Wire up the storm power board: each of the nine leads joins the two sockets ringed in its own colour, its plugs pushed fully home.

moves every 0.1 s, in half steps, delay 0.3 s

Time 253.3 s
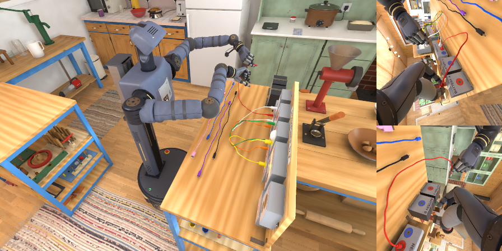C545 R583665500577558471535500594012t516528624i515566625m507544574r490540566l478539559e516638413 L601664553580557479525502597002t514466624i516443626m507455563r490457556l478458551e493641599

R521584491 L522588479m500500501e519542475
R524576488 L524584488t500491497e519538475
R532562489 L532572489
R539544483 L542552484
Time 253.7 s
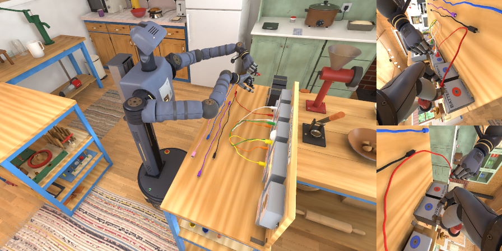C545 R590680502576558470537500593012t516528624i515566625m507544574r490540566l478539559e516646420 L606678544576558469537500593002t514466624i516443626m507455563r490457556l478458551e505659590

R541526481 L543530482t501490497
R535514484e497520513 L537514481t501491498
R526508490 L528508488
R513504495 L515504493
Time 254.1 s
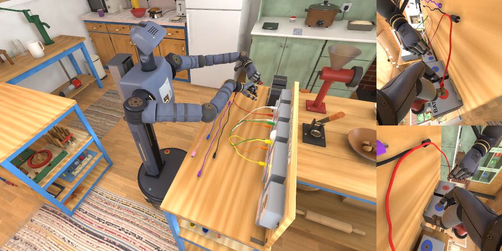C545 R598692499576558470537500593012t516528624i515566625m507544574r490540566l478539559e514653422 L614692541576558469538500593002t514466624i516443626m507455564r490457556l478458551e510667583

hold
hold
hold
hold
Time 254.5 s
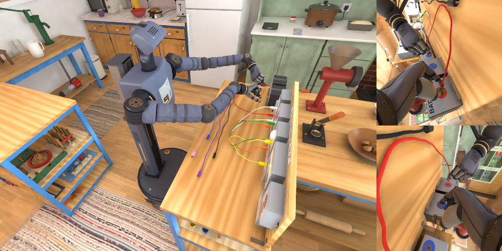C545 R602694497576558470537500593012t516528624i515566625m507544574r490540566l478539559e514655423 L619694538576558469537500593002t514466625i516443626m507455564r490457556l478458551e517669577

L510498498t502490497i502510497
L517496494t502489497m500500499
L518496490
L514498491i501511496
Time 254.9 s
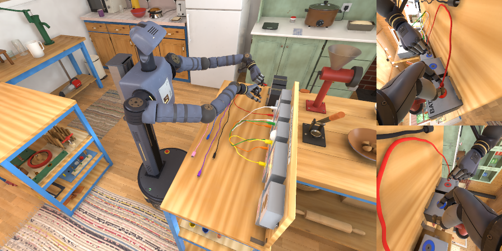C545 R602694497576558470537500593012t516528624i515566625m507544574r490540566l478539559e514655423 L619694538576558470537500593002t514466625i516443626m507455564r490457556l478458551e517669577

L513500495
L513500495
L511500493
L511498493
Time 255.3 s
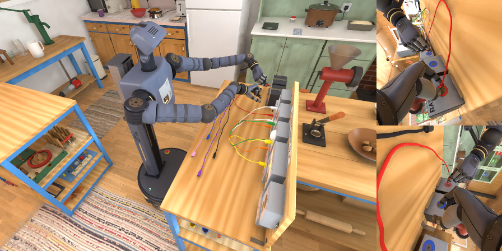C545 R602694497576558470537500593012t516528624i515566625m507544574r490540566l478539559e514655423 L623693537576558469537500593002t514465625i516443626m507455563r490457556l478458551e520668574

L509500496t501486496i502512496
Lt501484495i503514495
Lt501482494i503516494
Lt501481493i503519493
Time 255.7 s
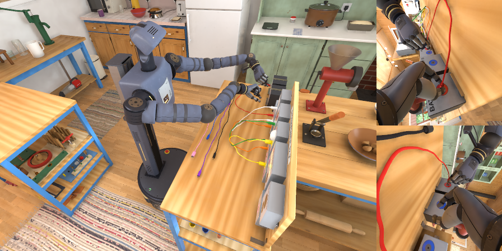C545 R602694497576557470537500593012t516528624i515566625m507544574r490540566l478539559e514655423 L625693536576558469537500593002t515466625i516443626m507455563r490457556l478458551e522668572

Lt501479492i503521491
L505500495t502473488i504526487
L507500494i505527487
L509500494t502472488
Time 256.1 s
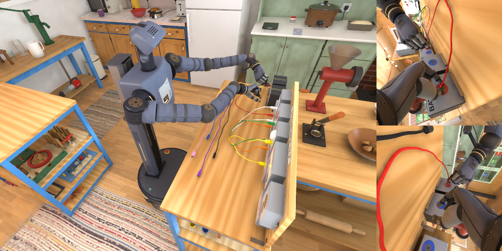C545 R602694497576557470537500593012t516528624i515566625m507544574r490540566l478539559e514655423 L625693536576558470537500593001t516465624i517443626m507455563r490457556l478458551e523668571

L511500493
Li505527487
hold
hold
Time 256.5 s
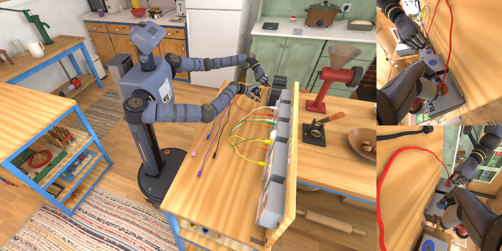C545 R602694497576557470537500593012t516528624i515566625m507544574r490540566l478539559e514655423 L625693536576558469537500593000t516464624i516443626m507455563r490457556l478458551e523668571

Lt501476490i504524489
L507502496t500479492i503521491
L505504497t500480493i503519492
Lt499482493i500518492
L503504495t500483494i498517493
Li501517493
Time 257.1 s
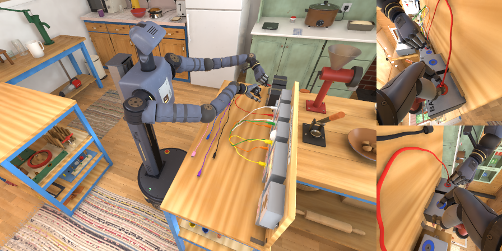C545 R602693497576557470537500593012t516528624i515566625m507544574r490540566l478539559e514655423 L625693536576558470537500593000t516465624i519443626m507455563r490457556l478458551e523668571

Lt502484495i503516494
hold
Lt501488496i502512496
Lt500496499i500504499
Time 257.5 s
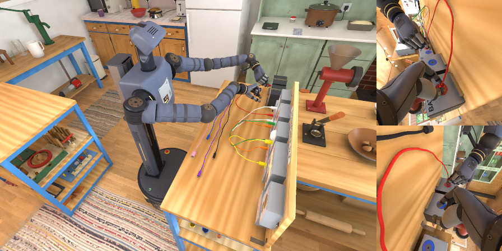C545 R602694497576557470537500593012t516528624i515566625m507544574r490540566l478539559e514655423 L625694536576558470537500593001t514465624i516443626m507455563r490457556l478458551e523668571

Lt499501500i499499500
Lt500502500i500498500
Lt500503500i500497500
Lt500503500i499496500
Lt500506500i499493500m500502503r500502503l501502503
